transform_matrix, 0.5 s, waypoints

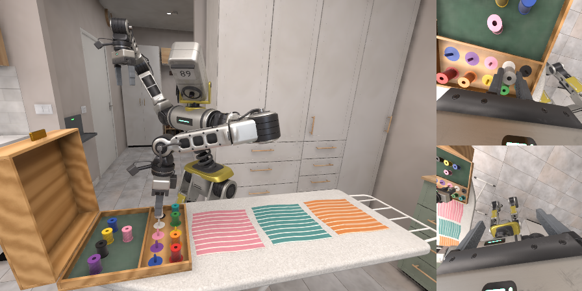R 316 -129 1338, 0 0 -100, 0 -100 0, 110. L 415 242 949, 12 -8 -99, -57 -82 0, 25. Base. Camera 708 748 1310, -72 -64 -26, -67 74 2
right matrix: 1.000 0.000 0.000 0.316 0.000 -1.000 0.001 -0.129 0.000 -0.001 -1.000 1.338; gripper: 0.110
left matrix: 0.813 -0.570 0.116 0.415 -0.564 -0.822 -0.084 0.242 0.143 0.002 -0.990 0.949; gripper: 0.025
base: 0.000 0.000 0.000

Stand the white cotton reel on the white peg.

left matrix: 0.814 -0.569 0.117 0.415 -0.563 -0.822 -0.083 0.241 0.144 0.002 -0.990 0.943; gripper: 0.020
